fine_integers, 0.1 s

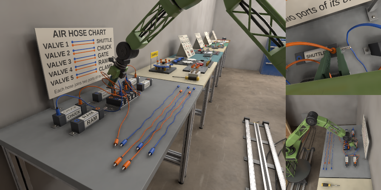R 1046 -50 50, 50 -2 -86, -3 -100 0, 19. Base. Camera 472 704 371, 41 -83 -37, -90 -44 1
104589,-5038,4984,30228,-369,8174,1925,0,0,0

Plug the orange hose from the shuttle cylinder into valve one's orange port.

103649,-4952,6783,30224,-372,8184,1925,2,-8,1
